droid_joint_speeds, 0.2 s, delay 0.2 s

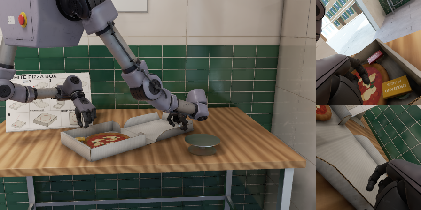R joints 26 12 42 -117 69 63, 559 -173 41, 25 15 -96, 9 98 17, 19, tips 16 23 109, 23 70 110, 5 43 74, -11 40 66, -27 38 60. L joints -22 9 105 -126 89 82, 218 97 64, -2 -14 -99, 13 98 -14, 25, tips 16 -19 109, 23 -75 110, 5 -43 74, -11 -40 66, -27 -38 60. Torso joints 567. Base. Camera -556 -1038 506, 72 65 -24, 67 -74 0

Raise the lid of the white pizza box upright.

[0.02, -0.01, -0.06, 0.01, -0.02, -0.05, 0.80, 0.000, 0.000, 0.000, 0.000, 0.000, 0.000, 0.000, 0.000, 0.000, 0.000, 0.000, 0.000, 0.000, 0.000, 0.000, 0.01, -0.02, -0.05, -0.02, -0.02, -0.03, 0.73, 0.000, 0.000, 0.000, 0.000, 0.000, 0.000, 0.000, 0.000, 0.000, 0.000, 0.000, 0.000, 0.000, 0.000, 0.000, -0.001, 0.000, 0.000, 0.00]
